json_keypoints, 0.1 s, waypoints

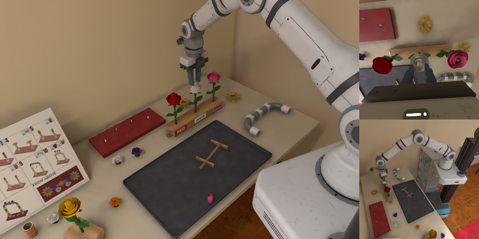R 732 113 927, 1 0 -100, 34 -94 1, 28. Base. Camera -202 500 1553, 73 -24 -63, -36 -93 -6
{"arm": {"points": [730.3, 113.3, 1047.3, 723.4, 135.3, 927.2, 739.7, 90.6, 927.5]}, "base": [0.0, 0.0, 0.000]}

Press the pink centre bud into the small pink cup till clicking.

{"arm": {"points": [624.3, 143.2, 1047.3, 613.6, 165.7, 927.3, 637.1, 120.9, 927.4]}, "base": [-0.1, 0.0, 0.000]}
